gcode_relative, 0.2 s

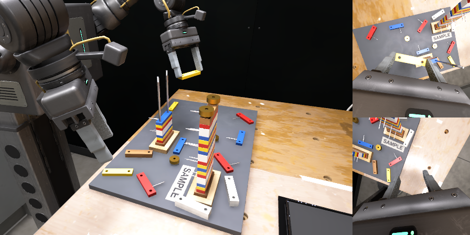R 425 -346 218, 27 13 -96, 44 -90 0, 60. L 507 38 235, 33 -24 -91, -59 -81 0, 79. Base. Camera 612 -628 436, -19 86 -48, 98 21 -1

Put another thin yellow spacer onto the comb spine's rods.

T2 G91 G1 X-4.4 Y-34.5 Z22.5 A-0.3 B-0.5 C13.2 S68.0
